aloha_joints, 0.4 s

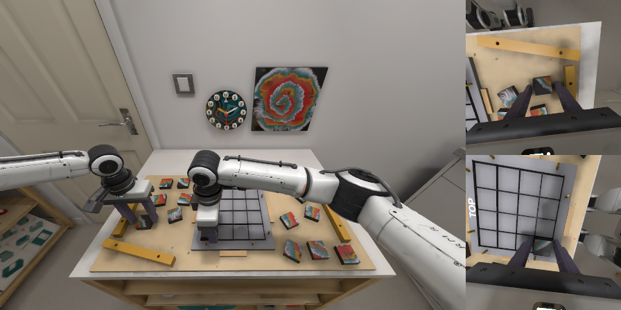R joints 73 3 -83 89 73 -95 -6, 398 59 886, 0 0 -100, -100 0 0, 54. L joints 99 58 -116 106 90 -71 51, 437 300 875, 0 0 -100, -7 100 0, 62. Torso joints 386. Base. Head 0 38. Camera 156 0 1368, 79 0 -61, 0 -100 0
[1.729, 1.010, -2.024, 1.845, 1.571, -1.242, 0.889, 0.48, 1.272, 0.051, -1.447, 1.550, 1.269, -1.666, -0.109, 0.43, 0.386, 0.000, 0.000, 0.000, 0.000, 0.662]

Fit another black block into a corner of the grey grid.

[1.729, 1.010, -2.024, 1.845, 1.571, -1.242, 0.889, 0.29, 1.272, 0.051, -1.447, 1.551, 1.269, -1.666, -0.109, 0.43, 0.386, 0.000, 0.000, 0.000, -0.002, 0.662]
